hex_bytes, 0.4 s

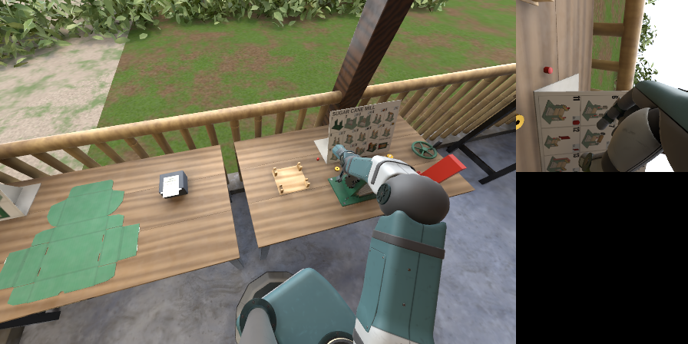R 431 697 548, 66 66 35, -47 1 88, 23, tips 15 21 124, 15 73 125, 6 44 74. Base. Head 60 57. Camera 1628, 0 84 54, 100 0 0

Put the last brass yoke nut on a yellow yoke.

AF9832A867EE8007F7C45800800800800800800800800800800800800800800
